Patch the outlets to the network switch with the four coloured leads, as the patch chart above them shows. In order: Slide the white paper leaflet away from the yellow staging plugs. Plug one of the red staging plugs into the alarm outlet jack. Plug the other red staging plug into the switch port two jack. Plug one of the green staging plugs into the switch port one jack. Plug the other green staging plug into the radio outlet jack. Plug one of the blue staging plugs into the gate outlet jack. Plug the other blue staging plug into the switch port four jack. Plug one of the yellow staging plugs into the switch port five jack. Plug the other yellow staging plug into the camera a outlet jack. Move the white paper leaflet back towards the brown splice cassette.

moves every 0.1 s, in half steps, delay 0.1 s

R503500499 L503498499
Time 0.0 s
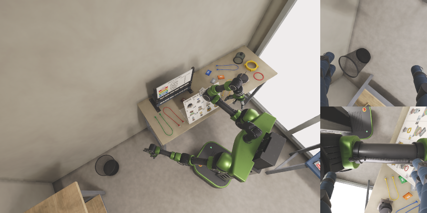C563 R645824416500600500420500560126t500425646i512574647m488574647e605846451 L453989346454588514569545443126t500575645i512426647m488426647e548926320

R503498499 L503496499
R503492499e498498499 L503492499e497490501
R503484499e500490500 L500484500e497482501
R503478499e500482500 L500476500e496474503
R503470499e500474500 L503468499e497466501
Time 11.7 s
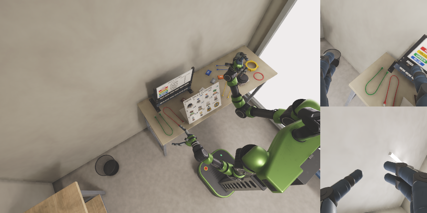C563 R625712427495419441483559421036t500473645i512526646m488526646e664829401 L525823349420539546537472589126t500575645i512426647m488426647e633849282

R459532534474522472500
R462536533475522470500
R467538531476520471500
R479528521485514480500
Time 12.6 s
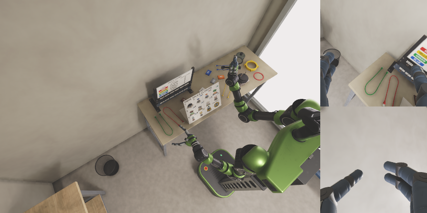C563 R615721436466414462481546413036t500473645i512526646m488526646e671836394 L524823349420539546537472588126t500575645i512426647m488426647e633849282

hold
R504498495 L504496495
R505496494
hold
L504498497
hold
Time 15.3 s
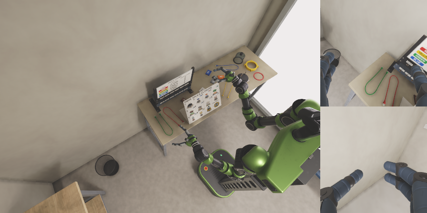C563 R598773454402487512484536408036t500473645i512526646m488526646e687846379 L525823348420539546537472588126t500575645i512426647m488426647e634849282

R484568519495500455500
R485568517495498455500
R485568517495494455500
R485566517494492457500
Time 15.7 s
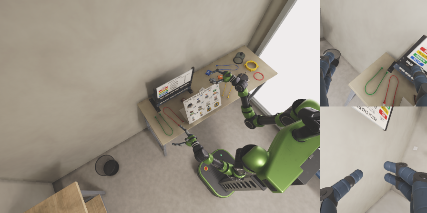C563 R595787458402514512493536407036t500473645i512526646m488526646e685845383 L525823348420539546537472588126t500575645i512426647m488426647e634849282

R485564517494492457500
R484564519492490456500
R484562519492488456500
R484560519491486458500
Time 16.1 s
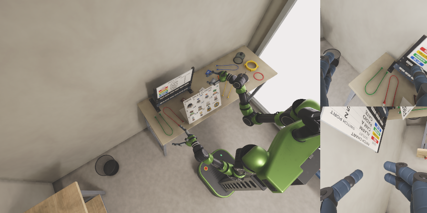C563 R592800461409540506507532406036t500473645i512526646m488526646e681842388 L525823348420539546537472588126t500575645i512426647m488426647e634849282

R485558517491486460500
R486558515491484460500
R486554515488484461500
R486552515486482460500
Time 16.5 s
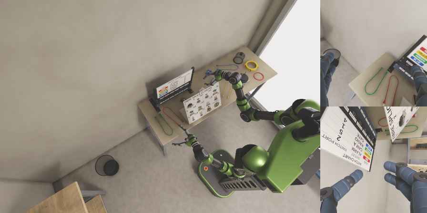C563 R590811464422562496523523405036t500473645i512526646m488526646e675836396 L525823348420539546537472588126t500575645i512426647m488426647e634849282

R486550515485482462500
R487548514484482464500
R489544514482482464500
R489540513479482465500
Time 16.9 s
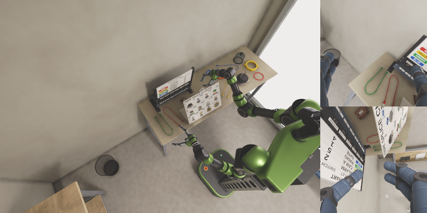C563 R587821467440578481537507407036t500473645i512526646m488526646e669829404 L525823348420539546537472588126t500575645i512426647m488426647e634849282

R489536513478482467500
R490536511477484469500
R492540507479486474500
R495548506482490478500
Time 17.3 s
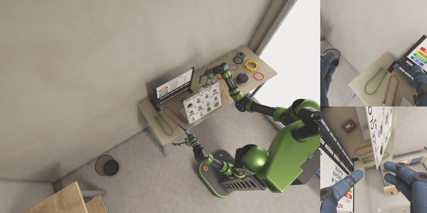C563 R585829469460584464547485413036t500473645i512526646m488526646e662819412 L525823348420539546537472588126t500575645i512426647m488426647e634849282

R497554501487494485500
R500556500493496492500
R501548498497498496500
R503536499
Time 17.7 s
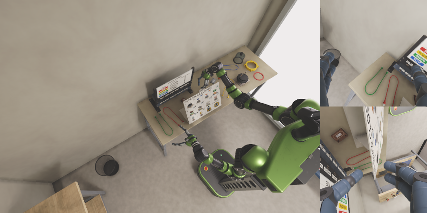C563 R585838470471584454549472417036t500473645i512526646m488526646e659814415 L525823348420539546537472588126t500575645i512426647m488426647e634849282

hold
R503508499
hold
hold
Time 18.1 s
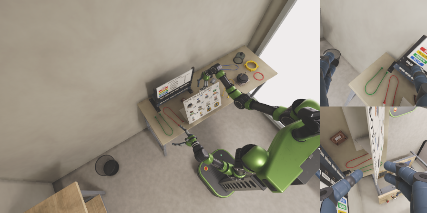C563 R585843470472584454549471418036t500473645i512526646m488526646e659814414 L525823348420539546537472588126t500575645i512426647m488426647e634849282

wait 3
R501498498
hold
hold
R504506495
R510518494
R519536489
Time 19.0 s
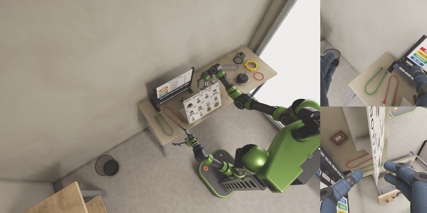C563 R585844470472584454549472418036t500473645i512526646m488526646e659815414 L525823348420539546537472588126t500575645i512426647m488426647e634849282

R525548485
R525556481
R524554478500498500500
R520552476
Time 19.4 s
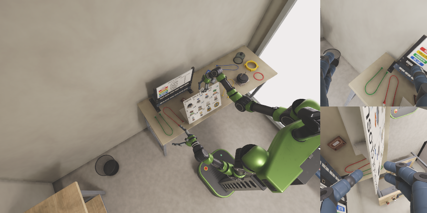C563 R589853468472584454549472418036t500473645i512526646m488526646e663820411 L525823348420539546537472588126t500575645i512426647m488426647e634849282

R518548477
R512538479
R510528485
hold
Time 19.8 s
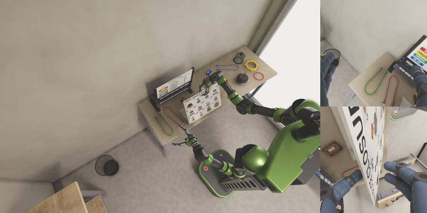C563 R591860464472584454550471418036t500473645i512526646m488526646e666825407 L525823348420539546537472588126t500575645i512426647m488426647e634849282

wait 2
Rt500504500i500496500m500496500
Rt500505500
R502498496i500496500m500496500
Rt500505500i500496500m500496500
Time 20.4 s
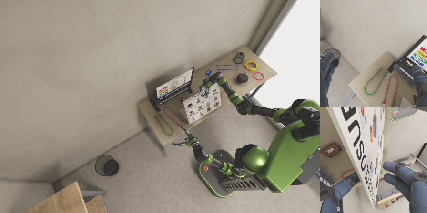C563 R592862463472584454550472418031t500476645i512523646m488523646e666826406 L525823348420539546537472588126t500575645i512426647m488426647e634849282

Rt500505500i500496500m500496500
Rt500505500i500496500m500496500
Rt500505500i500496500m500496500
Rt500499500i500496500m500496500
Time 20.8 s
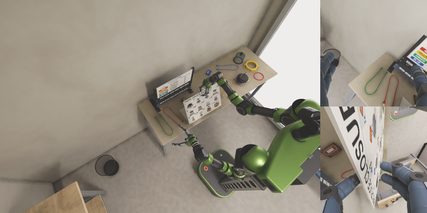C563 R592862463472584454550472418022t500481645i512519646m488519646e666826406 L525823348420539546537472588126t500575645i512426647m488426647e634849282

Rt500499500i500496500m500496500
Ri500496500m500496500
Ri500496500m500496500
Ri500496500m500496500
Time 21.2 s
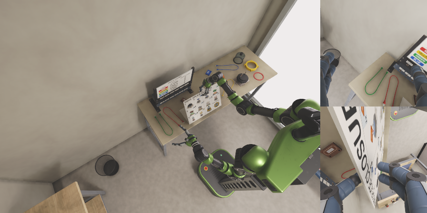C563 R592862463472584454550472418017t500481646i512515646m488515646e666826406 L525823348420539546537472588126t500575645i512426647m488426647e634849282

Ri500496500m500496500
Ri500496500m500496500
Ri500496500m500496500
Ri500496500m500496500
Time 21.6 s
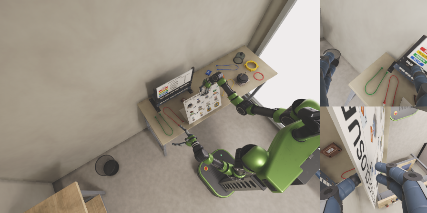C563 R592862463472584454550471418012t500481646i512510646m488510646e666826406 L525823348420539546537472588126t500575645i512426647m488426647e634849282

Ri500495500m500495500
Rt500505499i500498499m500498499
Rt500518492i500489494m500489494
Rt500505500i500498500m500498500
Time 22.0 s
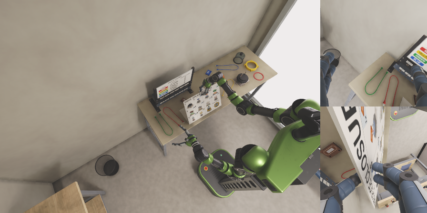C563 R592862463472584454550472418007t500482645i512506646m488506646e666826406 L525823348420539546537472588126t500575645i512426647m488426647e634849282

Rt500510496i500491497m500492497
Rt500523487i500479489m500483491
Rt500534475i500470480m500474482
Rt500533477m500476484
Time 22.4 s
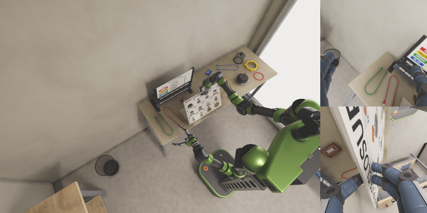C563 R592862463472584454550471418000t500487644i512503646m488501644e666826406 L525823348420539546537472588126t500575645i512426647m488426647e634849282

Rt500533477i500471481m500475484
Rt500533478m500476485
hold
hold
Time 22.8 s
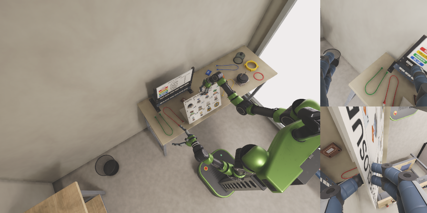C563 R592862463472584453550471418000t500488643i512503645m488500644e666826406 L525823348420539546537472588126t500575645i512426647m488426647e634849282

R506496492
R511490483
R519480469
R524470459
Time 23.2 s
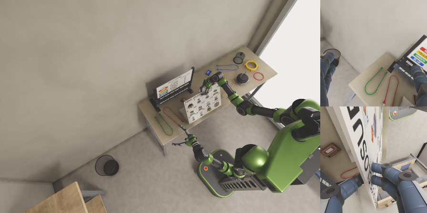C563 R592862462472584454550471418000t500488643i512503645m488500644e667827405 L525823348420539546537472588126t500575645i512426647m488426647e634849282

R529458454
R529446454
R526438459500502500500m500474483
R525436463
